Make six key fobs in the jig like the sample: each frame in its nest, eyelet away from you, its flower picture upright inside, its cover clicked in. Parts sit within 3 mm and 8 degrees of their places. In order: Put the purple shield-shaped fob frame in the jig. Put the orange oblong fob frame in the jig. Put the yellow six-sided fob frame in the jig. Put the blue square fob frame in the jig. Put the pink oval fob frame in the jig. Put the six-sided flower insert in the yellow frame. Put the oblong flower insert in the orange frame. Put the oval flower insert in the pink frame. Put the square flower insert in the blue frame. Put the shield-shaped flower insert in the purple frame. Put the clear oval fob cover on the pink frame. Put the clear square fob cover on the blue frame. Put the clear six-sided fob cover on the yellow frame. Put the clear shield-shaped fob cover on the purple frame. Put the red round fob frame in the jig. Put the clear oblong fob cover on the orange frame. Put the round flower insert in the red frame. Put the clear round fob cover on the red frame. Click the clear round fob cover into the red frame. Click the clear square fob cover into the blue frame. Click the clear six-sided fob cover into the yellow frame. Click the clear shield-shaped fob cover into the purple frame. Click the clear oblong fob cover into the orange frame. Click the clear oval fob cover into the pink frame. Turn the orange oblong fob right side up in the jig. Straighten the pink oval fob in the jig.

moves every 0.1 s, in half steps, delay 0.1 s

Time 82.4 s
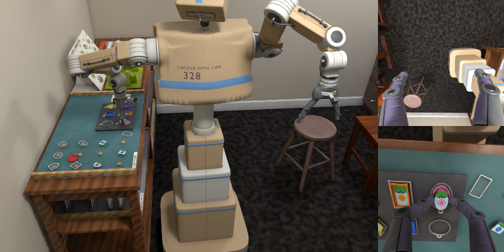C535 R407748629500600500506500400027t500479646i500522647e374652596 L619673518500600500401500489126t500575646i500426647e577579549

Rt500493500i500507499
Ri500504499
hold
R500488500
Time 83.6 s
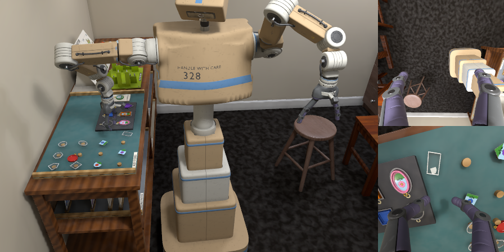C535 R395741603500600500477500403041t500471646i500528646e371633577 L619673518500600500401500489126t500575646i500426647e577579549

R464516424500526500500
R473522444500520500500
R486526469500512500500
R495520487500506500500
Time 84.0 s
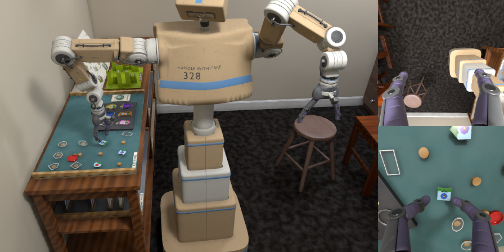C535 R387746587500600499460500408041t500471646i500528646e372624570 L619673518500600500401500489126t500575646i500426647e577579549

hold
R501500502
hold
hold
R504512503
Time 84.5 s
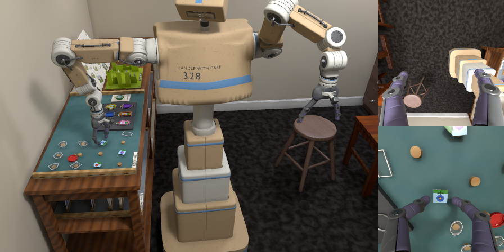C535 R387748586500600500459500409041t500471646i500528646e372626571 L619673518500600500401500489126t500575646i500426647e577579549

R504524503
R502520504
R501510502
hold
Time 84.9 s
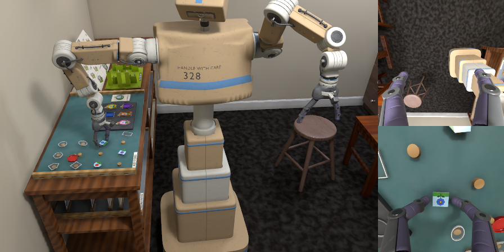C535 R387752586500600500459500409041t500471646i500528646e371629572 L619673518500600500401500489126t500575646i500426647e577579549

hold
hold
Rt500505500i500496500
hold
Ri500496500
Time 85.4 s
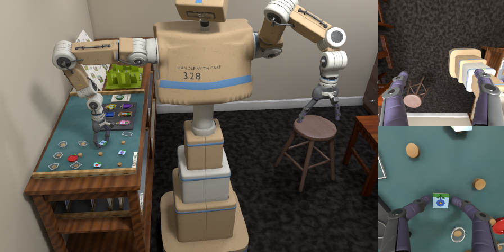C535 R387753586500600500459500409040t500472646i500528646e371630573 L619673518500600500401500489126t500575646i500426647e577579549

Rt500505500i500496500
Rt500505500i500496500
Ri500496500
Rt500500499i500499500
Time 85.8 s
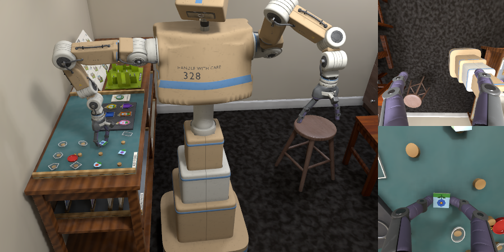C535 R387753586500600500459500409029t500478646i500524647e371630573 L619673518500600500401500489126t500575646i500426647e577579549

Rt500499500
R501490506
R501474511500498500500t500501500i500498499
R499464532500492500500
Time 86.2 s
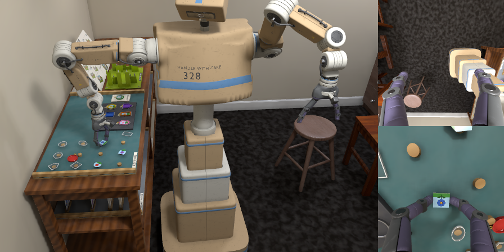C535 R387751587500600500459500409031t500477646i500524647e371630572 L619673518500600500401500489126t500575646i500426647e577579549

R496462561500486500500
R494468591500480500500i500499500
R493476615500474500500
R492482629498472501500
